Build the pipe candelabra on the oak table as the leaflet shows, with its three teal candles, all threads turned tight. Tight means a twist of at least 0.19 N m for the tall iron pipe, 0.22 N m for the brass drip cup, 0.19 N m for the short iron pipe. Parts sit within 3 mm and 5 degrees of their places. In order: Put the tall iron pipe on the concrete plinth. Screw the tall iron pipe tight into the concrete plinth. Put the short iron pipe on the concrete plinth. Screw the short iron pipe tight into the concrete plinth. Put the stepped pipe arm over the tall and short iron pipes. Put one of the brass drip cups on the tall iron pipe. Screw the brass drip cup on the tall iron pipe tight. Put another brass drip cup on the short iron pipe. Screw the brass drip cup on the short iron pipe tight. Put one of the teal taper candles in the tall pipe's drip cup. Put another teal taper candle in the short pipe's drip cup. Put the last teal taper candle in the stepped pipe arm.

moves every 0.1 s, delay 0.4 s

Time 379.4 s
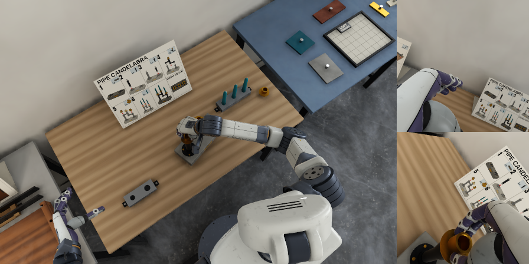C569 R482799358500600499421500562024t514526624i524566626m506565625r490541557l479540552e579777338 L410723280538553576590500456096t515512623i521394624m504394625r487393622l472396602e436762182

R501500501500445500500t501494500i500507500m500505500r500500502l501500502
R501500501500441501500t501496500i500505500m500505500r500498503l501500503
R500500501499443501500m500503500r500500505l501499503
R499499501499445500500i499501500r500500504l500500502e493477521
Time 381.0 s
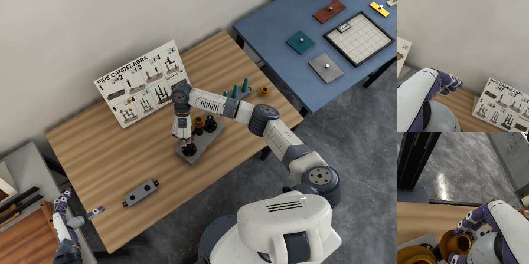C569 R482799358500600500508500400024t516525625i524565626m506564626r490540566l479539559e551749355 L410724280538553576590500456096t515512623i521394624m504394625r487393622l472396602e437762182

Rt503533487i497481493r500500497l500500498
Rr500500497l500500498
R500498499m499485494r500500497l500500498
hold
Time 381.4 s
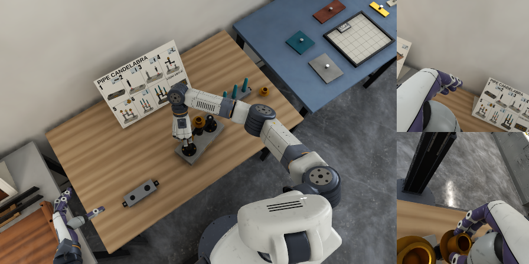C569 R482799358500600500510500401022t515527624i524564626m507564625r490540563l479540557e551749355 L410723280538553576590500456096t515512623i521394624m504394625r487393622l472396602e437762182

Rt503532487i496483494r500501497l500501498
Rt503531488l500501498
hold
R501498499500502500500t503529489i496484495m499487494r499501499l500501498
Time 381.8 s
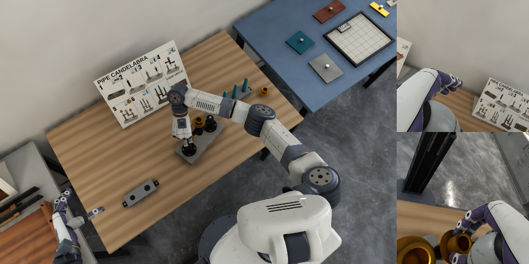C569 R482799358500600500510500401022t515527624i526563626m507564625r490540560l479540554e551749355 L410723280538553576590500456096t515512623i521394624m504394625r487393622l472396602e437762182

R501498499500518500500
R500499499501537500500t504528490i496485495r500501499
R500499499501548500500m499488495r500502499
R501498500500551500500t504527490
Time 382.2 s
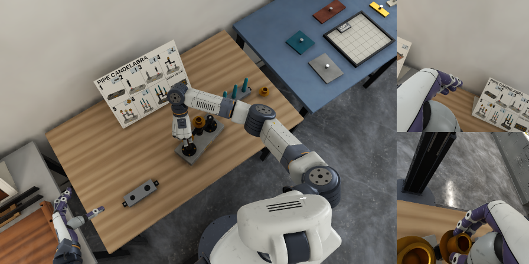C569 R482799358500600500510500400022t515527625i525563626m507564625r490541557l479541552e551749355 L410723280538553576590500456096t515512623i521394624m504394625r487393622l472396602e437762182

R500499500500550501500i498486495
R500499500500548501500t506527491e542514496
R500498500500532501500
hold
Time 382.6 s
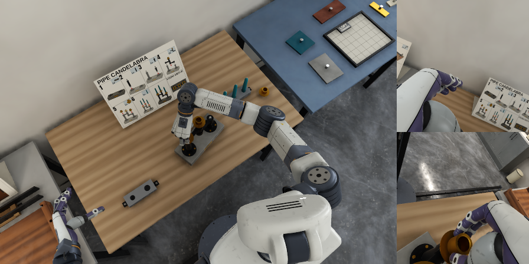C569 R482799358501600500448500415022t514527624i524563626m506564625r490543556l478542551e567757355 L410723280538553576590500456096t515512623i521394624m504394625r487393622l472396602e437762182

R500498500500502500500
Rt508527490
R500498499500501500500
R500498499500511500500
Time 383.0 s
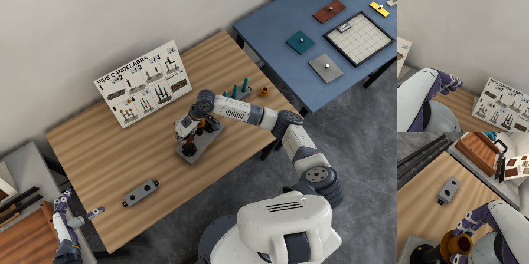C569 R482799358500600500415500447022t512527624i525563626m506565625r490543556l478542551e579761354 L410723280538553576590500456096t515512623i521394624m504394625r487393622l472396602e436762182

R500498499500521500500t509528490i497486495m499487494
R500498499500523500500
R500498499500521500500
R500498500501513500500t510529490i496485495m499486494
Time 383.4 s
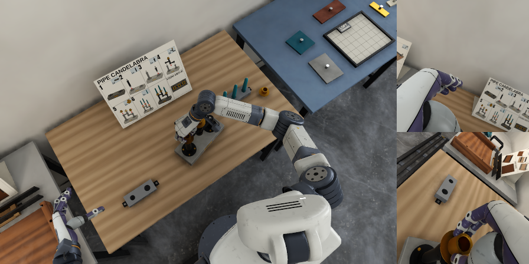C569 R482799358500600500414500449022t513527624i525563626m507564625r490543556l478542551e580762353 L410724280538553576590500456096t515512623i521394624m504394625r487393622l472396602e436762182

R500498500
R500498500500501500500t512529490
hold
R500498500500501500500t513528490i497486495
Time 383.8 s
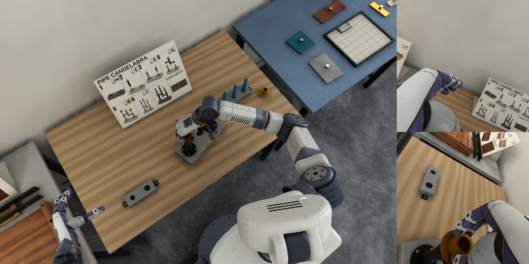C569 R482799357500600500402500478021t511527624i525562626m506565625r490543556l478542551e584764352 L410723280538553576590500456096t515512623i521394624m504394625r487393622l472396602e436762182

R500498500500505500500
R500498500500508500500
R500498500500509500500
R500498500501508500500t513527490m500487494
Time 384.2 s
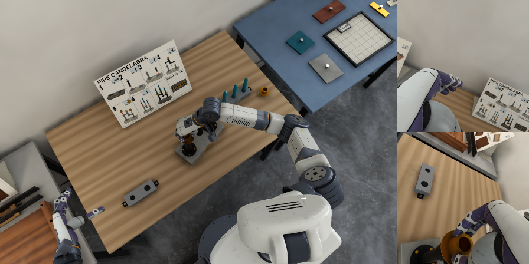C569 R482799357500600500402500478021t512527624i524562626m506565625r490543556l478542551e584764351 L410723280538553576590500456096t515512623i521394624m504394625r487393622l472396602e436762182

R500498500501506500500
R500498500500503500500
Rt514528490m499486494
hold
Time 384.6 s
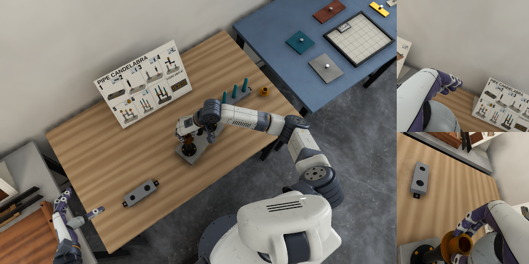C569 R482799357500600499401500488022t512527624i525562626m506565625r490543556l478542551e585765351 L410723280538553576590500456096t515512623i521394624m504394625r487393622l472396602e436762182

Rt512523493i497488496m499488496
R500499500t505509498i499495498m500495498
Rt500499500i500501500m501501500
Rt500497500i500503500m501503500
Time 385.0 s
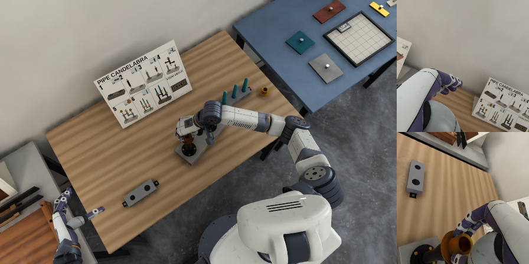C569 R482799357500600500400500491022t513527624i525562626m506565625r490543556l478542551e586765350 L410723280538553576590500456096t515512623i521394624m504394625r487393622l472396602e436762182

Rt500496500i500505500m500505500
Rt502489499i500515499m500512499r500499502l500499501
Rt502491500i499513500m500508500r500498506l501498505
Rt502496500i499507500m500505500r500499504l500499504
Rr500499503l500499503
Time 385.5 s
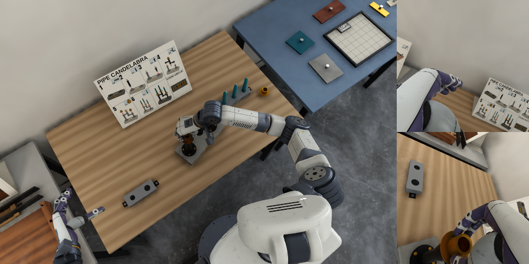C569 R482798357500600500400500491028t512524624i525566626m506568626r490543556l478542551e586765350 L410723280538553576590500456096t515512623i521394624m504394625r487393622l472396602e436762182

Rr500498504l500500502
R501501500
Rl501500502
R500501500r500500502
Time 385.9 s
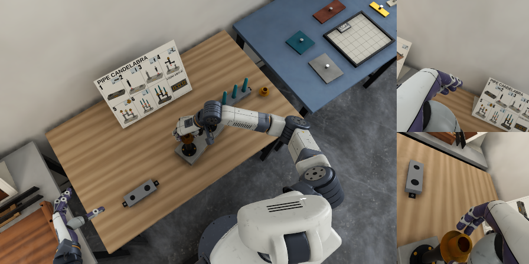C569 R482799357500600500400500491046t514516624i524577626m506577626r490541561l478540555e586765350 L410723280538553576590500456096t515512623i521394624m504394625r487393622l472396602e436762182

Rl500500502
Rr500501501l500500502
R500493500m500501500r500501501
R500480500
R501465501500503500500
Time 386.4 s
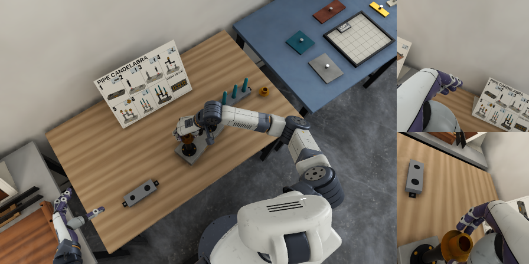C569 R482799357500600500400500491045t514517624i524577626m506577626r490539565l478540558e586765350 L410723280538553576590500456096t515512623i521394624m504394625r487393622l472396602e436762182

R502452502500508500500
R511454509500512500500
R528471523500514499500
R542487535500514499500
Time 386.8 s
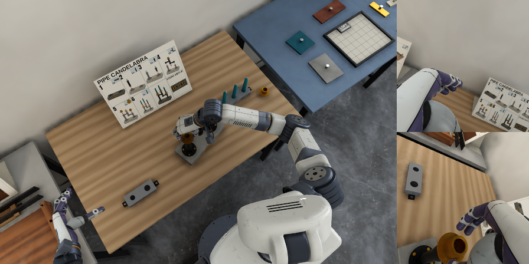C569 R482791358500600500400500493045t514517624i524577626m506578626r490540566l478540559e585763352 L410723280538553576590500456096t515512623i521394624m504394625r487393622l472396602e436762182

R549495540500514500500
R549497540499514500500
R548499539499514500500
R546500539500514500500
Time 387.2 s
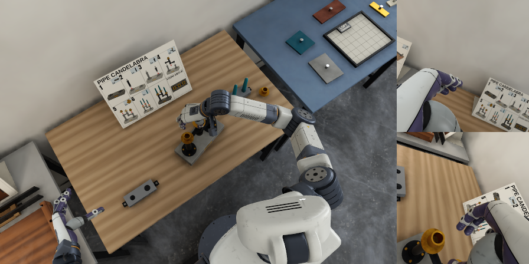C569 R493777366500600500401500512045t514517624i524577626m506578626r490540566l478540559e593757356 L410724279538552576590500456096t515512623i521394624m504394625r487393622l472396602e436762182

R547501539501514499500
R547502539500514499500
R548505540500514500500
R547509539500514500500
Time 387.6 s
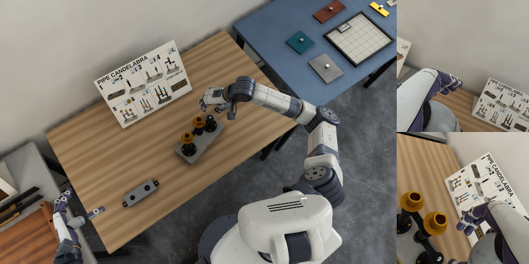C569 R516777386500600500406500535045t514517624i524577626m506578626r490540566l478540559e612752354 L410723280538552576590500456096t515512623i521394624m504394625r487393622l472396602e437762182

R547513539500514500500
R545517537500514500500
R543521536501514499500
R542526535501514499500
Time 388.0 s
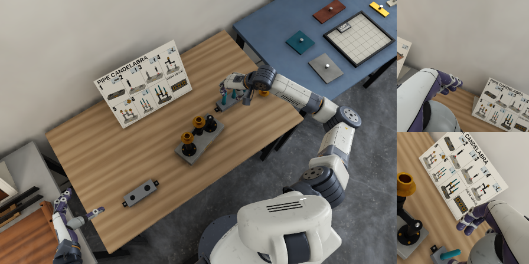C569 R534779400500600500415500552045t514517624i524577626m506578626r490540566l478540559e626745350 L410723280538553576590500456096t515512623i521394624m504394625r487393622l472396602e436762182

R540532533500514500500
R538538531500514500500
R534543528501514500500
R530548526501514499500
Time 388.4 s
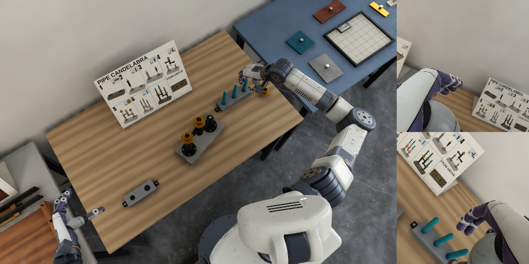C569 R553788416500600500427500569045t514517624i524577626m506578626r490540566l478540559e633742346 L410723280538553576590500456096t515512623i521394624m504394625r487393622l472396602e436762182

R528549524500514499500
R527550522500514500500
R525549521501513500500
R520545518501512499500
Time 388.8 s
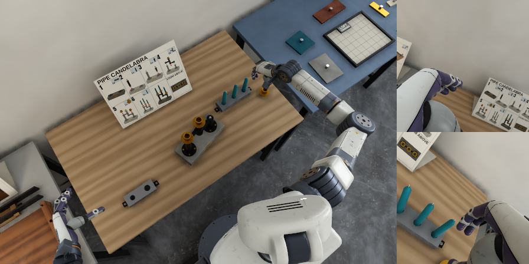C569 R568805429500600500443500582045t514517624i524577626m506578626r490540566l478540559e631747344 L410723280538553576590500456096t515512623i521394624m504394625r487393622l472396602e436762182

R513537512501508499500
R505526506501505500500
R501513501
hold
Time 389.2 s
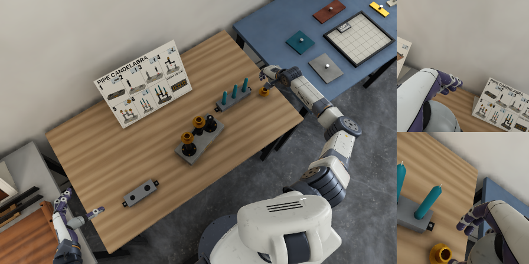C569 R579826438500600499460501592045t514517624i524577626m506578626r490540566l478540559e623756344 L410723280538553576590500456096t515512623i521394624m504394625r487393622l472396602e436762182

hold
hold
hold
hold
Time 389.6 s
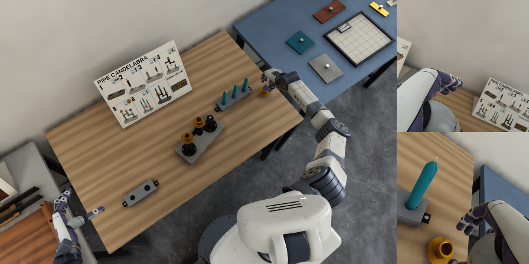C569 R581833439500600500464500593045t514517624i524577626m506578626r490540566l478540559e619759344 L410723280538553576590500456096t515512623i521394624m504394625r487393622l472396602e436762182

R499499501
R499499501
hold
hold
R499511500
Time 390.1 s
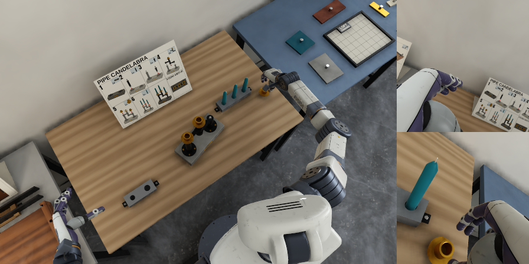C569 R581833439500600500464500593045t514517624i524577626m506578626r490540566l478540559e619759344 L410723280538553576590500456096t515512623i521394624m504394625r487393622l472396602e436762182

R499522500
R499526500
R500524500
R500522500
R501519500500499499500t501506500i499493500m500494500
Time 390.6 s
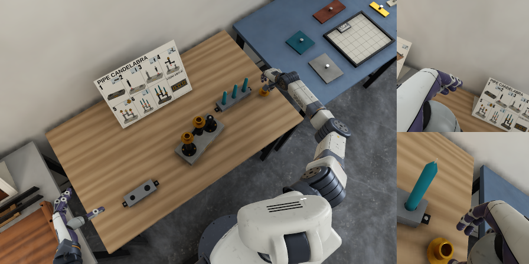C569 R580836439500600500464500593045t514517624i524577626m506578626r490540566l478540559e616761345 L410723280538553576590500456096t515512623i521394624m504394625r487393622l472396602e436762182

R500511500t501512500i499487500m500487500
R500504500500500500500i500486500m500487500
Rt500510500i500493499m500494499
Rt500499500
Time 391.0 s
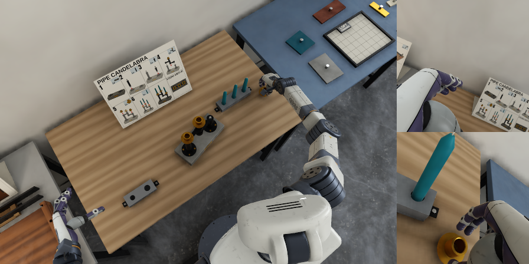C569 R580846439500600500464500593045t514517624i524577626m506578626r490540566l478540559e609764346 L410723280538553576590500456096t515512623i521394624m504394625r487393622l472396602e436762182

Rt500507498i499496498m500496498r500500499l500500499
Rt501514496i499492498m500492497r500500497l500500497
R500498500t502519494i499491498m500491497l501500497
R500486500500498500500r500500497
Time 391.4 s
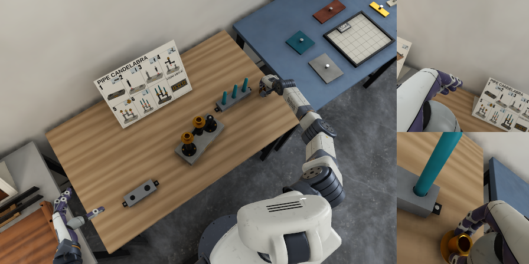C569 R580848439500600500464500593025t515526625i524565626m506567626r490540566l478540559e608764346 L410723280538553576590500456096t515512623i521394624m504394625r487393622l472396602e436762182

R498472498500494500500t502518495i498490497m499490497r500500497l501501498
R493462494500484500500r500500497l500500498
R486457490500475500500r500500497l500500498
R481456487500471500500r500500497l500500498
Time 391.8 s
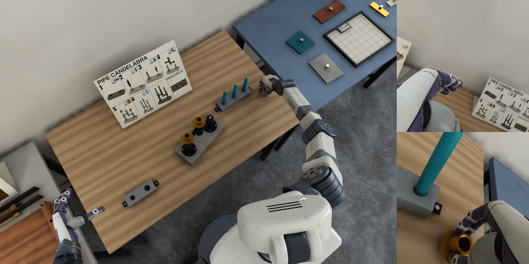C569 R580847439500600500463500593023t515527624i524564626m507566625r490540564l479540557e610763346 L410723280538553576590500456096t515512623i521394624m504394625r487393622l472396602e436762182

R478457485500470501500e515482505
R476458484499469501500r500501497l500501498
R475459483499469500500
R473462481500469500500
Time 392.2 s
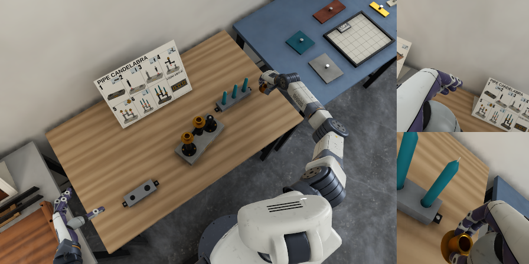C569 R576831436501600500440500580023t516527624i524564625m506565625r490540560l479540554e620757345 L410723280538553576590500456096t515512623i521394624m504394625r487393622l472396602e436762182

R470464480500469501500t501518495r499501499l500501499
R467469478499469501500
R464475476499469500500
R460482473499469500500r500502499
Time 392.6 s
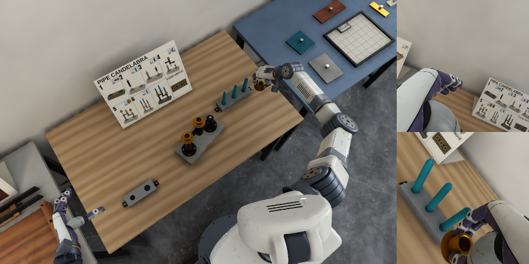C569 R566813429501600500411501546023t516527624i524564625m506565625r491541557l478541552e622751348 L410723280538553576590500456096t515512623i521394624m504394625r487393622l472396602e437762182

R460489472499469500500
R458495472499469501500
R459498472499470501500
R459499471499470500500
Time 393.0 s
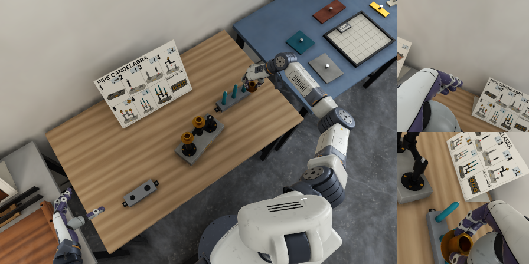C569 R552801419501600501400501502023t515527624i524564625m506565625r490542556l478542551e616750353 L410723280538553576590500456096t515512623i521394624m504394625r487393622l472396602e437762182

R459499472500470500500
R458500471500469500500
R459500471500470500500
R459502472500470500500
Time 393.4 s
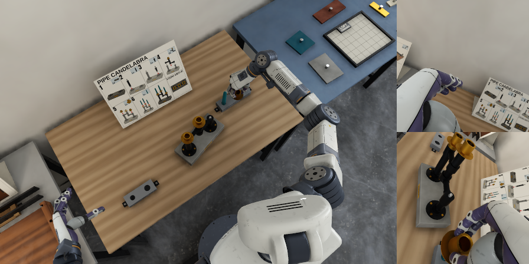C569 R534799407500600500409500458023t515527624i524564625m506565625r490543556l478542551e602752357 L410723280538553576590500456096t515512623i521394624m504394625r487393622l472396602e436762182

R463507475500472500500
R475515483499480500500
R489521491499489500500
R497515497500495500500
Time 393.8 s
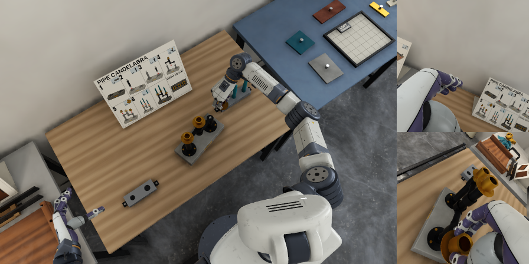C569 R517800395500600500437500422023t515527624i524564625m506566625r490543556l478542551e583752359 L410723280538553576590500456096t515512623i521394624m504394625r487393622l472396602e436762182

R500506499
hold
hold
hold
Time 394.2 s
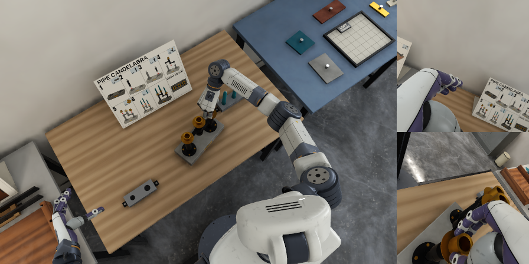C569 R507806388500600500459500409023t515527624i524564625m506566625r490543556l478542551e573753359 L410724280538553576590500456096t515512623i521394624m504394625r487393622l472396602e436762182

hold
R500500501500500499500
R501502501501500498500
R500503500
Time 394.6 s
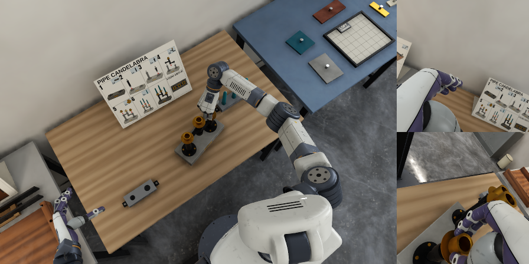C569 R508807388500600500460500408023t515527624i524564625m506566625r490543556l478542551e573753359 L410723280538553576590500456096t515512623i521394624m504394625r487393622l472396602e437762182

R499504499
R499505500
R500505500
R500504500
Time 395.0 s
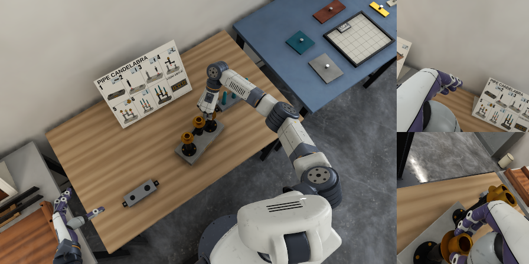C569 R508808389502600501460501408023t515527624i524564625m506566625r490543556l478542551e572753359 L410723280538553576590500456096t515512623i521394624m504394625r487393622l472396602e437762182

R501504500
R500503500
hold
hold
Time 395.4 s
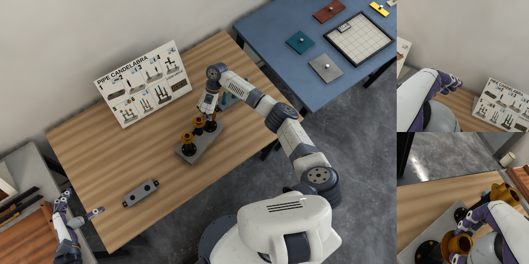C569 R508810388502600501460501408023t515527624i524564625m506566625r490543556l478542551e571753358 L410723280538553576590500456096t515512623i521394624m504394625r487393622l472396602e437762182

hold
R499501500500524501500t501527491i498486496m500488495e527509497
R499500501500549502500t502531488i498483495m500486494
R500499501500559502500t502533487i497483494m500486494
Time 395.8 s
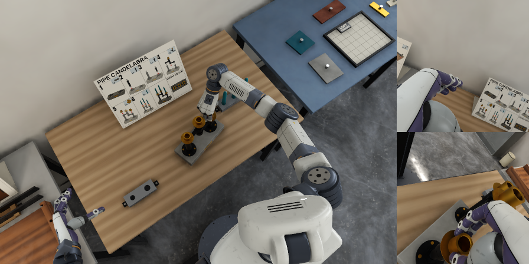C569 R508810388502600501460501408023t516527624i524564625m506565625r490543556l478542551e571754358 L410723279538553576590500456096t515512623i521394624m504394625r487393622l472396602e437762182

R500499501500559501500i497483494
R498499500500557501500m499485494e542521476
R498499500500555501500t504529489i497484494m499485494e525530467
R499500500501554501500t504528490i497485495m499487495e512531465
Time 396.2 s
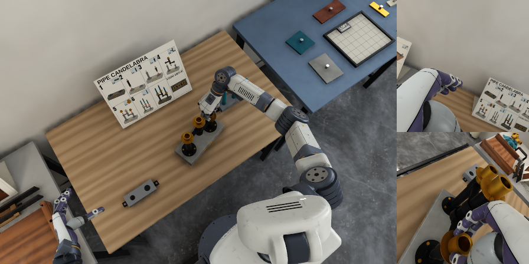C569 R508810388501600500417501444021t514527624i525563626m506565625r490543556l478542551e588760354 L410723279538553576590500456096t515512623i521394624m504394625r487393622l472396602e437762182

R499500501501554500500t505527491i497487496
R499500501500554500500t505526491m500488495e489526470
R499500501500557500500t505525491
R499500500501559499500t504524492
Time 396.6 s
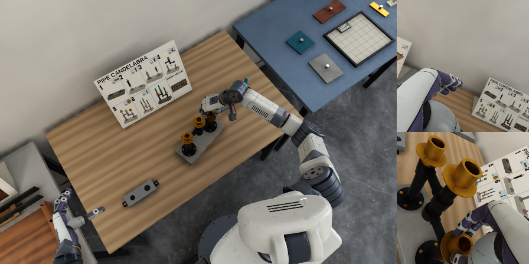C569 R507811388500600500403500523021t513527624i525562626m506565625r490543556l478542551e600771342 L410723280538553576590500456096t515512623i521394624m504394625r487393622l472396602e436762182

R500500500501559499500t504522493i497488496m500489496
R500500500500545499500t502511497i499494498m500495498
R500500500500520499500t499500500i501500500m499500500
R500500500500490498500t500498500i500502500m500502500
